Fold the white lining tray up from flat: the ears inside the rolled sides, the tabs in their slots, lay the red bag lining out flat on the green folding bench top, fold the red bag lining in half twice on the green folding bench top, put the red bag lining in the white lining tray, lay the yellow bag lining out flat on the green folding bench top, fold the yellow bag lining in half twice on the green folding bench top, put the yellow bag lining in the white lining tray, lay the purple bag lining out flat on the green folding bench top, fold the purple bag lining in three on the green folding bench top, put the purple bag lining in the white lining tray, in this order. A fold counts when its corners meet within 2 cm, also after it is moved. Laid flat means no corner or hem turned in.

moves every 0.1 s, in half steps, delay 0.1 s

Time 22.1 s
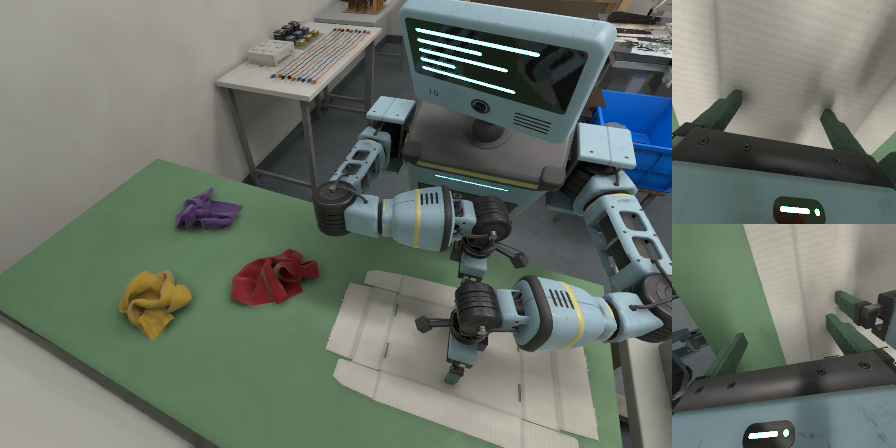C547 R570665354500600500467500406110e495617372 L556680317500600500532500595110e634628315

L487446471
L479448443
L473456421
L470466410e457472510
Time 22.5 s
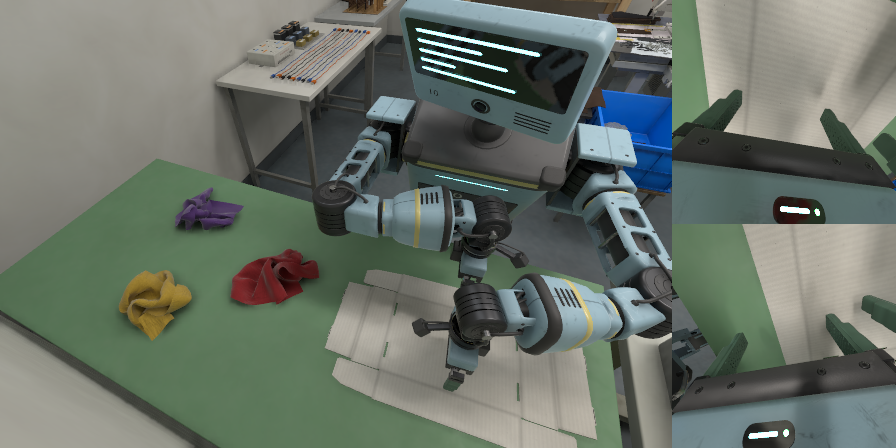C547 R570665354500600500467500406110e495617372 L552670306500600501532500595110e629623315

L470470410e453472514
L477478431
L486488456
L492494477
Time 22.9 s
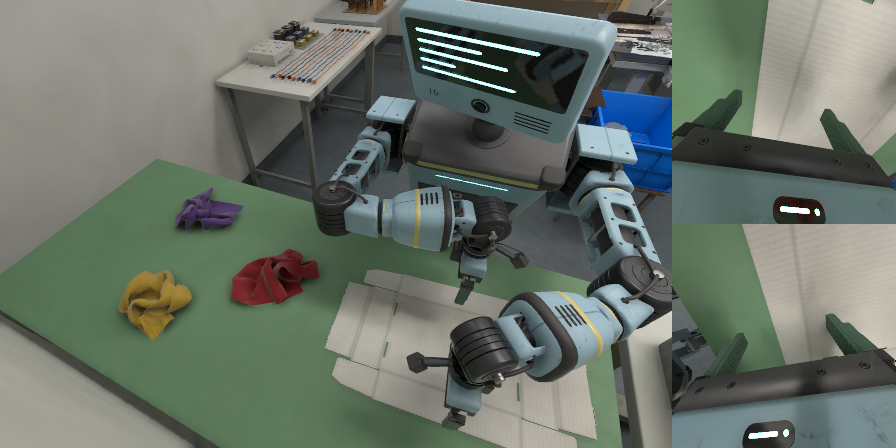C547 R570665354500600500467500406110e495616372 L547665291500600501532499595110e619619318

L497498491
hold
hold
R502516496499500501500 L501516499
R502534490496500501500 L503532494504500499500
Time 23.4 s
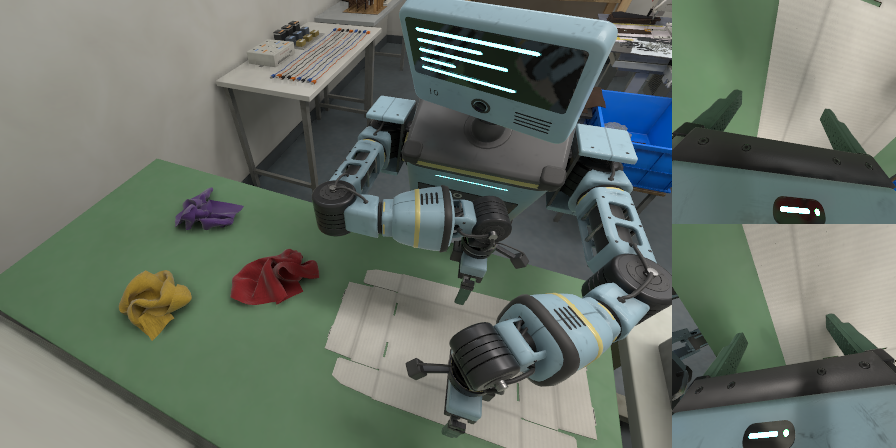C547 R570666354500600500467500406110e496617372 L547665290500600500532500595110e619619318

R502552487496500501500 L504550493506500497500
R502562487496500501500 L504558493506500497500
R502556490496500501500e506522497 L502552496
R503544494 L501540499
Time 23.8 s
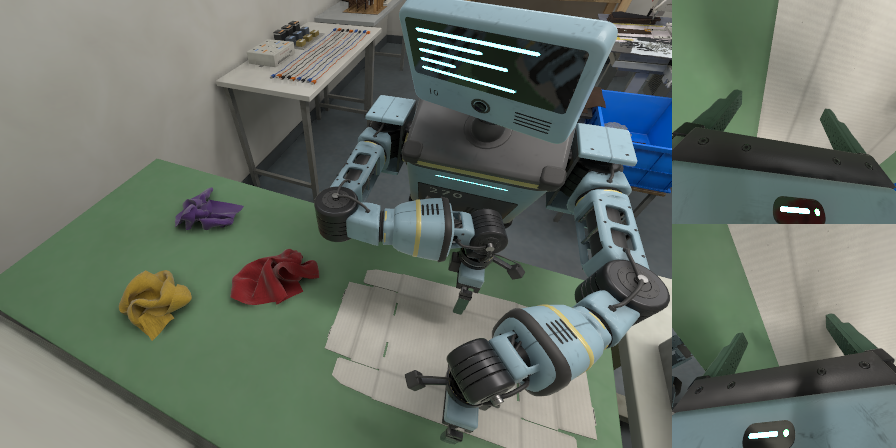C547 R570677351499600497467497406110e496623371 L548676289501600504532496595110e617625319

R501530499 L501530501
R500522500 L500524500
R500514500 L499514499
R499512499 L500510500
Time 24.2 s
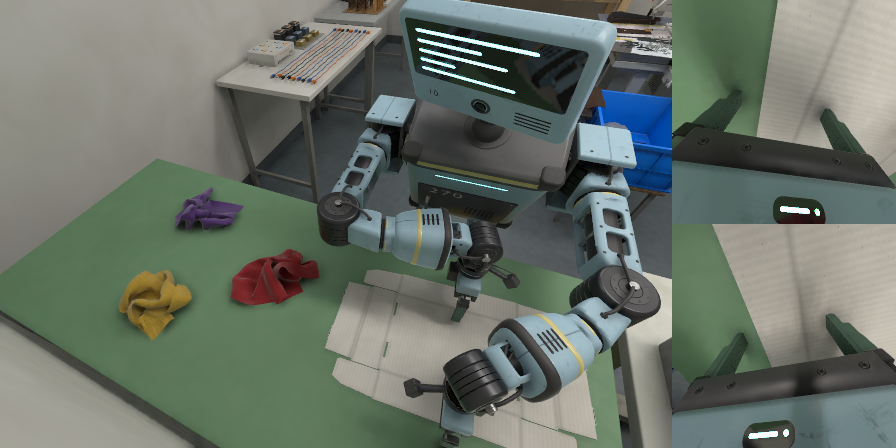C547 R571682351499600496467496406110e496625371 L548681289501600503532496595110e618628319

hold
hold
hold
R497508494 L503508506
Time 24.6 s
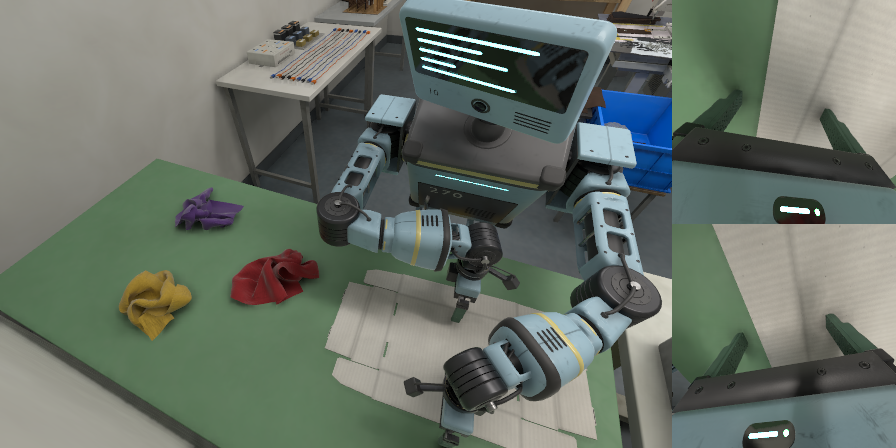C547 R571683351500600498467498406110e496625371 L548681289501600503532497595110e618628318

R495506489 L505506514
R492502477 L509502527504502499500e516494493
R488500470 L510500534
R490500471 L509500530
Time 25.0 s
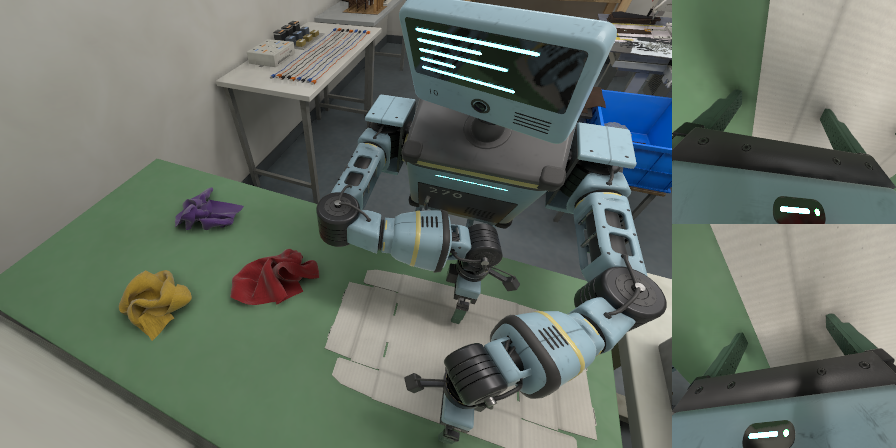C547 R570683349500600498468498405110e496625371 L549681291501600503532497595110e620627318

R491500479 L508500523
R495500486 L505500514
R493500487496502501500
R493498487496502501500
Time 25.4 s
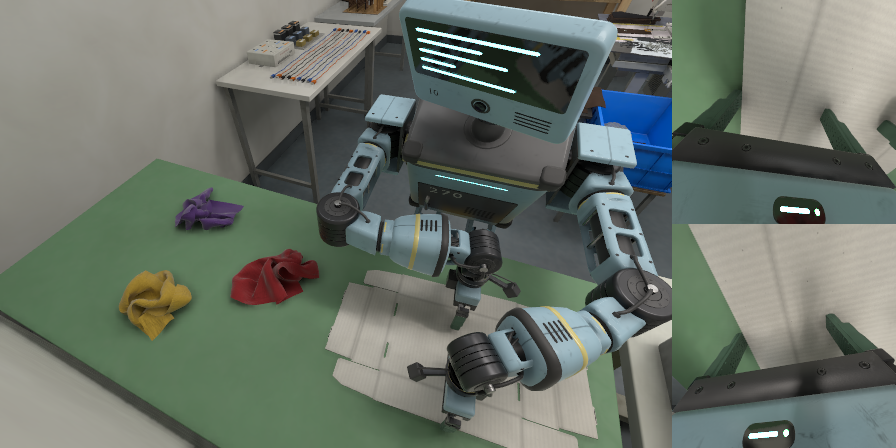C547 R569683346500600498468498405110e496625371 L550681295500600502532498595110e624627317

R493498487499502501500 L501500513501502499500
R493496487503502500500 L500498514497502500500
R493494487506502497500 L501496516494500503500
R495492486509502497500 L502494514493500504500
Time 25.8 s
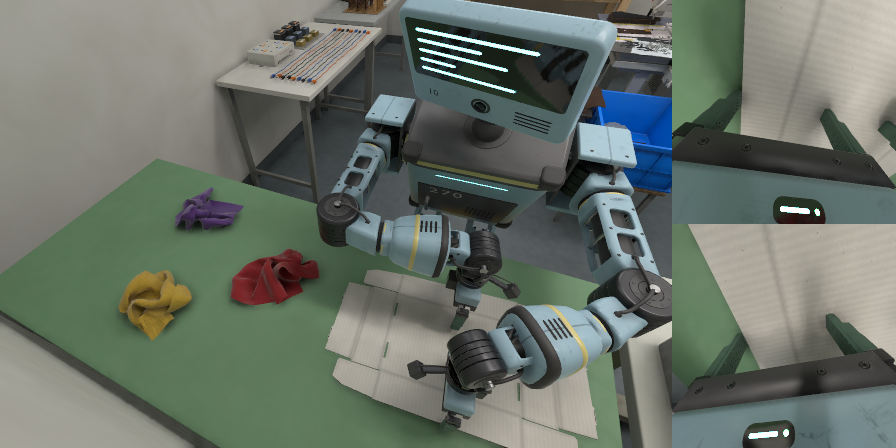C547 R569682346500600500467500405110e496625371 L550681295500600499533501595110e625627316

R493490484509502497500 L501492516494502503500
R491486481504502499500 L504488518497502500500
R491482479497502500500 L504484521
R488474473486502505500 L505476528514500495500
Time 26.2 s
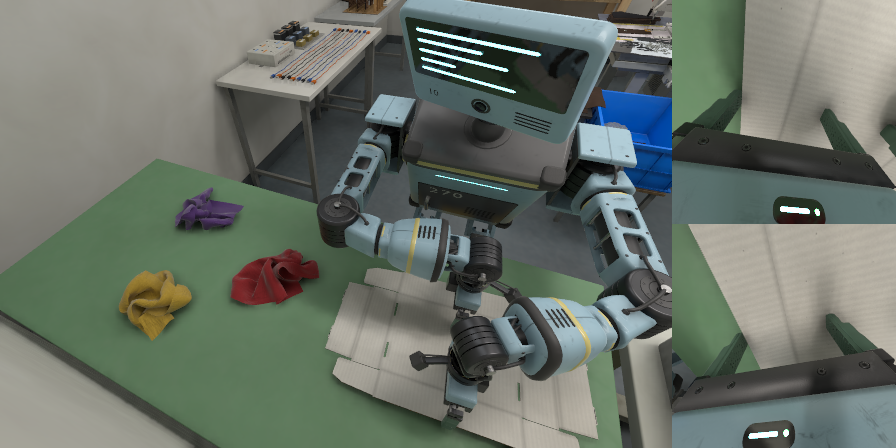C547 R569680346503600509468509406110e497626371 L551678295497600491532510594110e628625315

R485466467476502509490 L506472536527502491490
R485462464467502512500 L506470536536502488500
R484466463460504513472 L507478537541502486474
R484474463459504514500e497458503 L506488533541502486500
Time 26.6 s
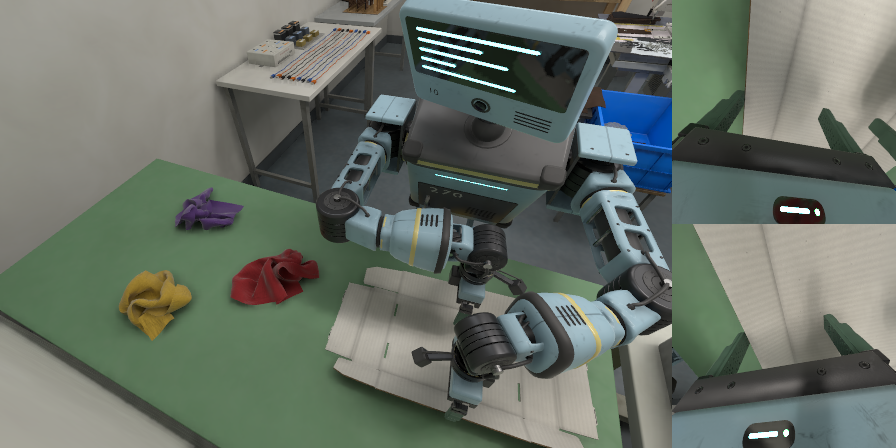C547 R569673344499600496468495405098e497619371 L551670298501600504532496595097e624622316

R481488460461504514468e501466501 L505502531541502486470
R485506464469504510500e501480501 L504516524534502487500
R485518464476504509474e500496500 L502526520527502491476
R485530467484502507500e501508499 L502534520519502493500
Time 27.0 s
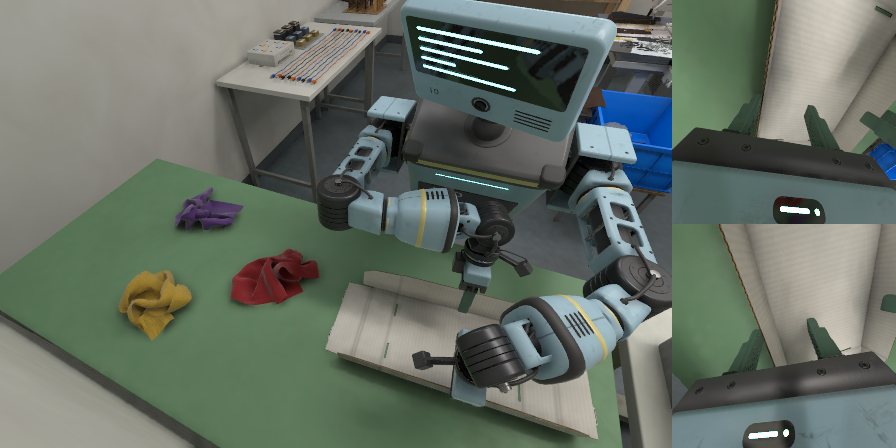C547 R568666341493597476468475408053e497612372 L553664301508597522531477592053e619621318

R487538471490502504495e501510499 L502538523514502495494
R488546473e503516497 L504546524
R487550471 L503550527
R488556473 L504554524
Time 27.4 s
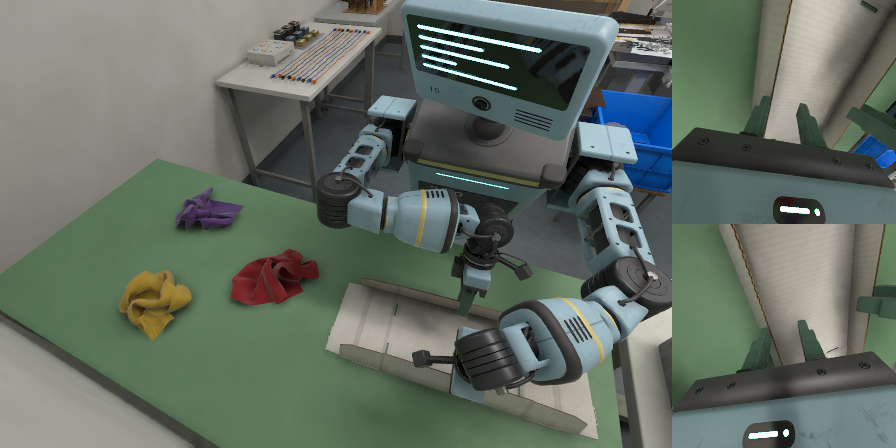C547 R566666336491595471468469410038e496612372 L554665305509596527531471591037e620622318

R489558480 L502556517
R493532484 L504524513
R499512499 L503510509
R504502513 L497500491501502499500
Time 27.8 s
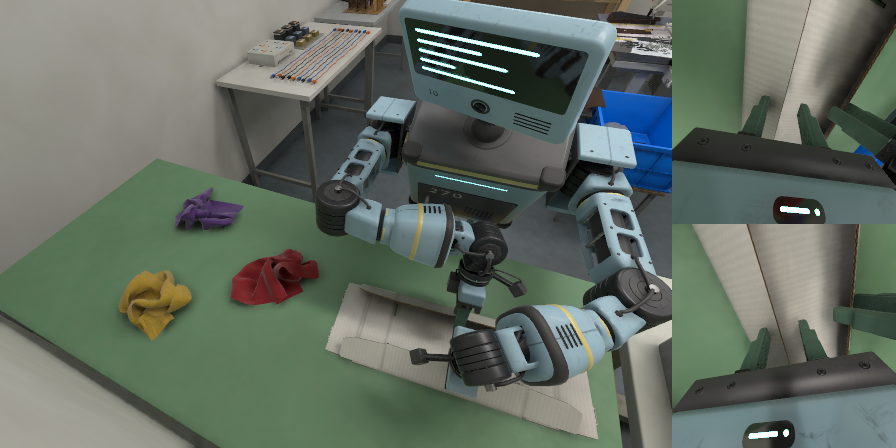C547 R564673332491595471468470410041e496616371 L555672309509596528531471590041e623626317

R508492529503500500503 L491488473500502500503
R514488541509500497500 L486486459493500504500
R516490546517500495508 L484490454484500507507e489478503
R517494544524500491500 L484492457477500508500
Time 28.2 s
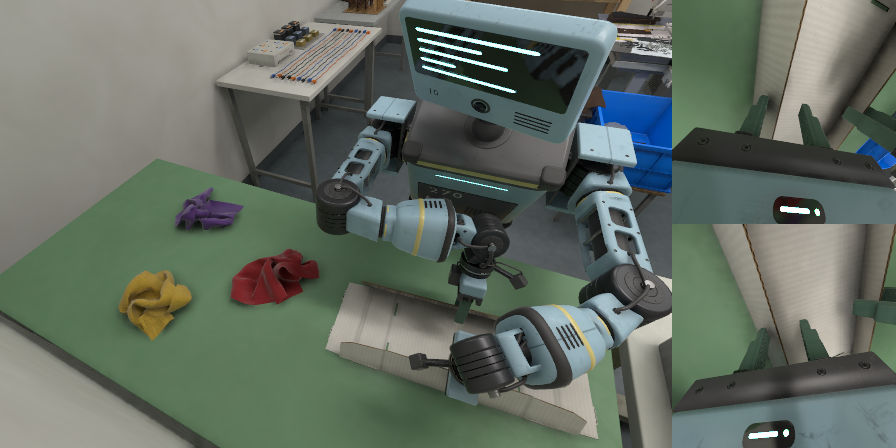C547 R566671337491596474468472409043e496615371 L553670304508596526532473591044e620625318

R514490539529500490503 L487488460471500508503
R510472529524500491500 L490472471474500508500
R507454519517500495500 L493454481481500507500
R504450513511500497500 L496448490490500504500
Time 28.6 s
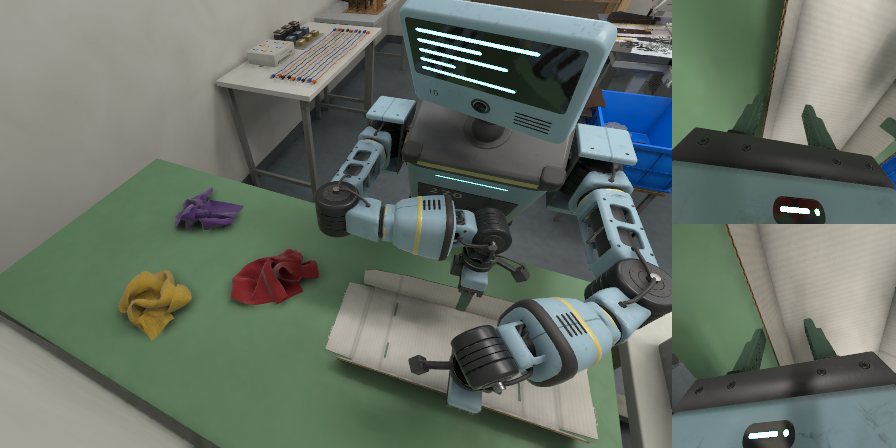C547 R569667346498600493467493406054e496615371 L550665295502600507533493594054e622619317

R503458506 L499458496
R501476501 L500476497499500501500
R500492500e497486503
Re499494501
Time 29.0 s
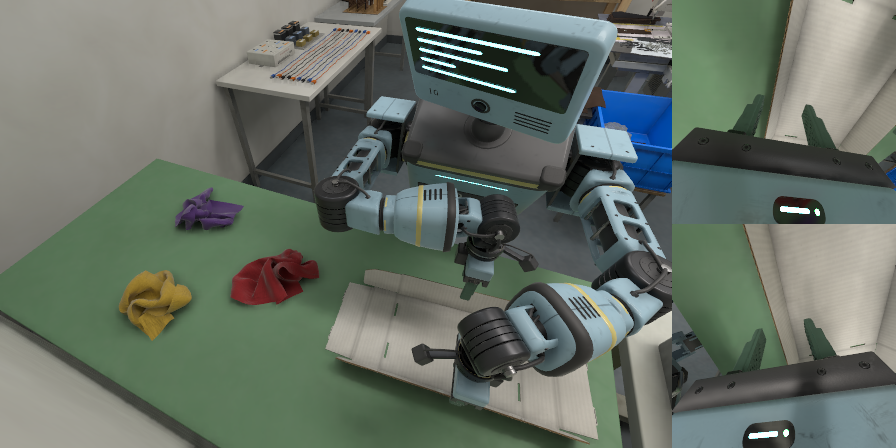C547 R569659347499600497467496406054e497612372 L550658294501600503533497594054e622616317

hold
hold
R483500508501514499460 L511502509500482500540
R464498517501530499460 L526502519499460499540
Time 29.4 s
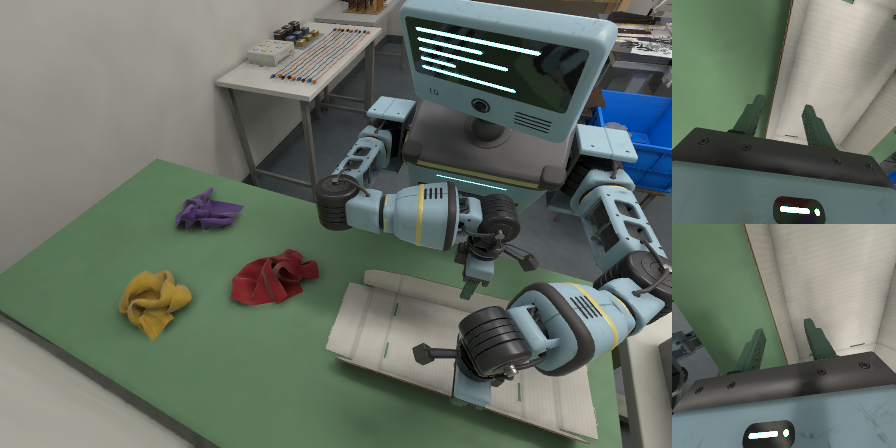C547 R569659347499600497467496406054e497612372 L550658294501600503533497594054e622616317

R441494528501548499460 L543502531499438499540e558500486
R425492535501562499465 L555502538497422500540e571496485
R417492540501570499500 L562504543497412500500
R414492543503574497500e419490563 L562506546497406500500
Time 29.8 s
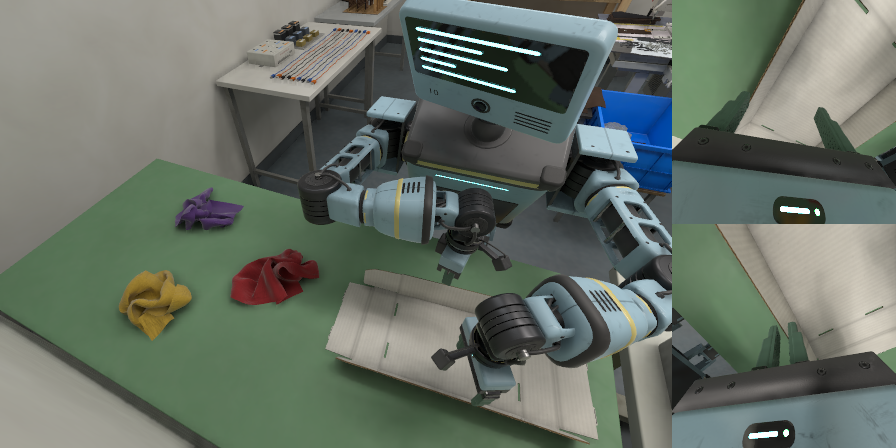C547 R556658353499600498433498426000e481612381 L560659301500600501483499599105e637616314

R415494547506580497500 L552518547499406499500
R422500554510588499500 L538536546499410499500
R430508557513594502500 L523556542499416499500
R439516558516594502500 L509568538500426500500e513530499
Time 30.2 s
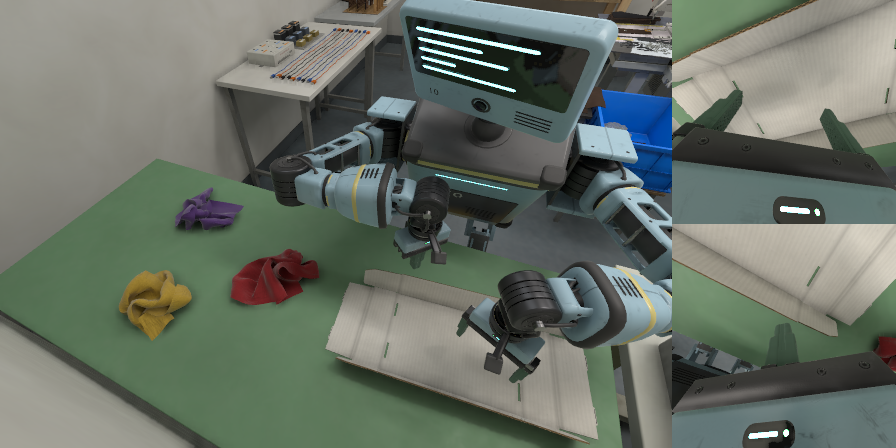C547 R538658364501600503402502479000e466611395 L570664311500600499425500566109e647620314

R449532548514580500500e456510558 L502570531501442499500e503530500
R465556533508558500500 L498562521501462499500e499532501
R480572516504534502500 L497552511500480500500e501526501
R489578505 L501546504e501522501
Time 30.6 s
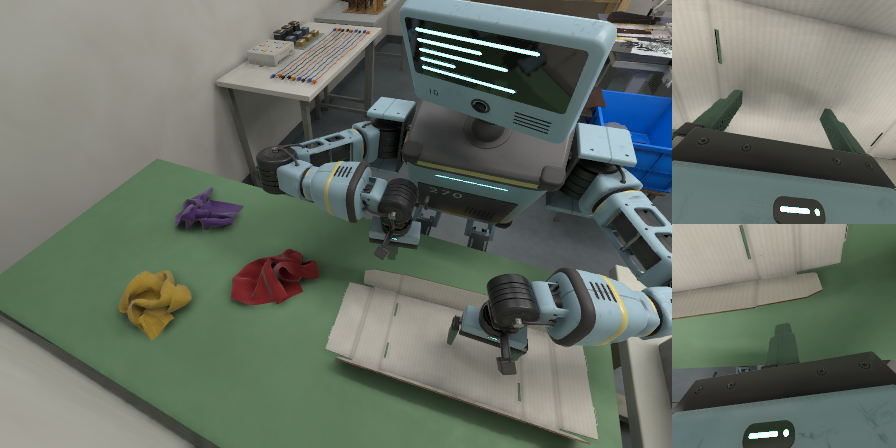C547 R529666373504599510405501531000e459616405 L570678317500600500406500534109e648626314

R490562493 L501530499e503512500
R482536481499500501500 L501520499500500500500e503506500
R474512461491500503500 L501520499e499512501
R469496435484500507500 Le499510501
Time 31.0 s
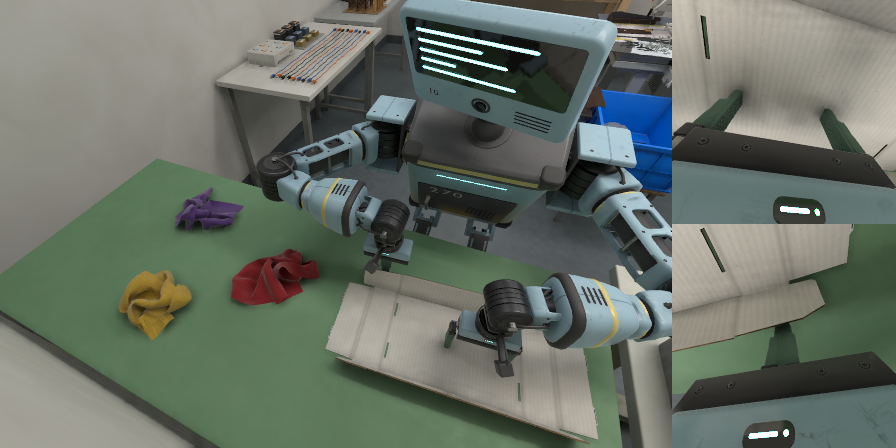C547 R526677372504599511406500533000e458620405 L570681317499600500406499533109e648627314

R482488420484500507500
R505484415490500504500
R528486419
R549492426497500500500
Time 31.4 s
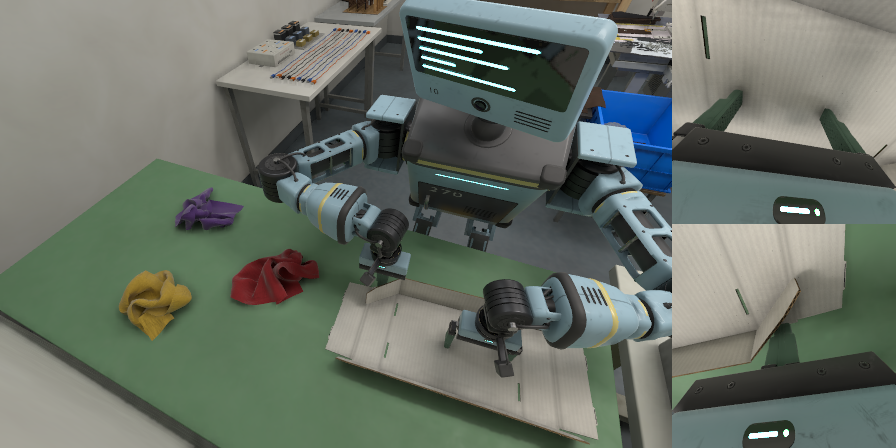C547 R524675355500600501406500534000e463619398 L570681317499600500406499533109e648627314

R561498445
R565502466
R541498486
R503484497e500486500
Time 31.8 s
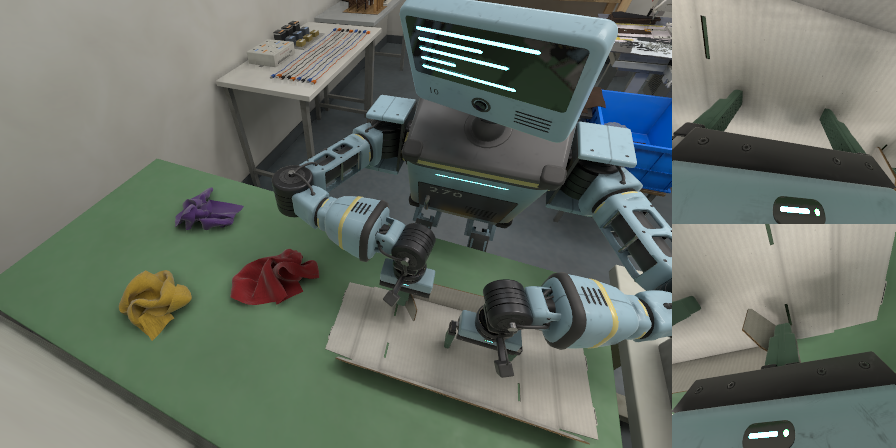C547 R537674345500600500406500533000e473619387 L570681317499600500406499533109e648627314

R469466508e478474523
R446448521
R440440521
R447446506
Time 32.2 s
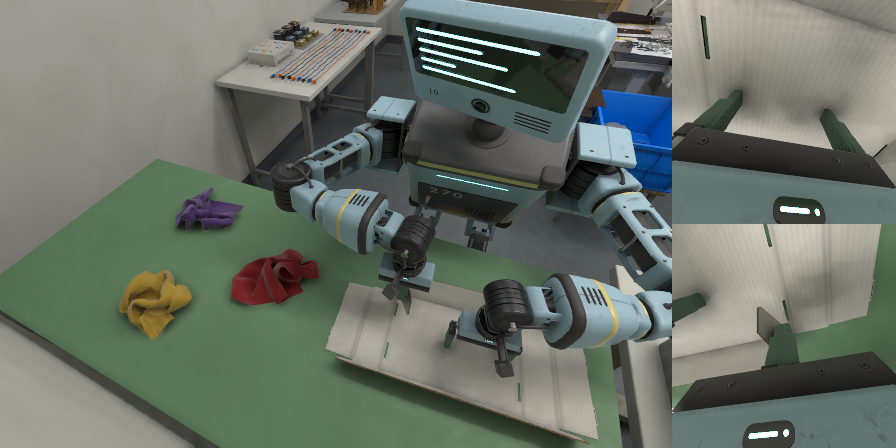C547 R531667347500600500406500534000e468615392 L570681317499600500406499533109e648628314

R453462473
R455482435
R454496411
R455502400e532498461
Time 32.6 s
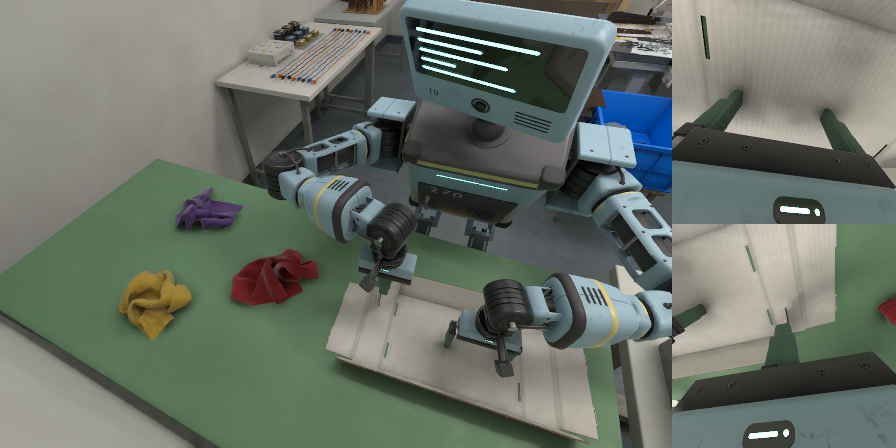C547 R521659342500600500406501534000e466612396 L570681317499600500406499533109e648628314

R458504397e539498457
R458504397500500500500e545498455
R458504400
R460506405
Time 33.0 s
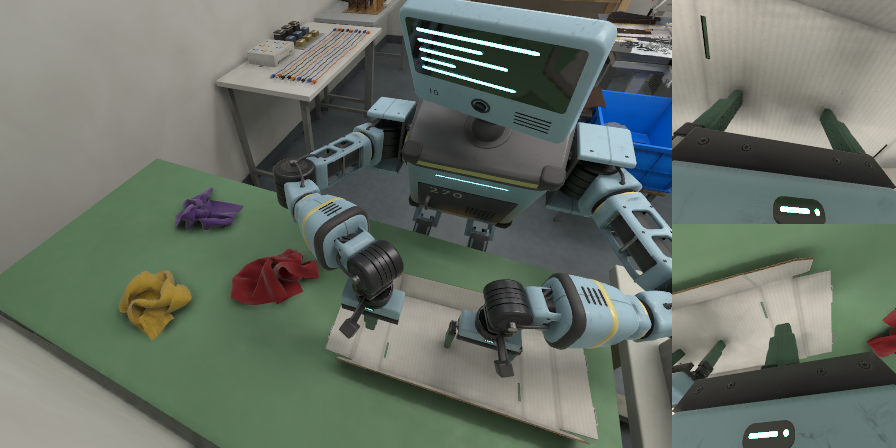C547 R510659318501600500406500534000e476612384 L570681317499600500406499533109e648627314

R464512413
R470530427
R476554448
R485576478
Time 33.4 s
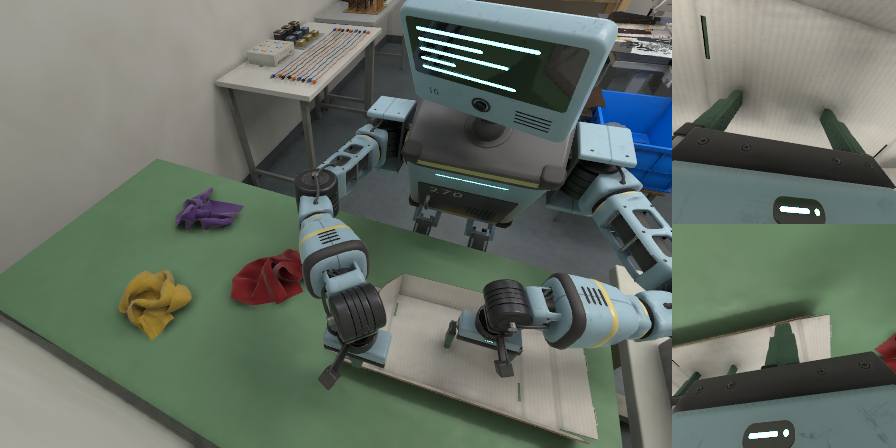C547 R503663301500600500406500534000e488615376 L570681317499600500406499533109e648627314

R493582507e481536507
R499560537e451522530
R510528557
R528502564
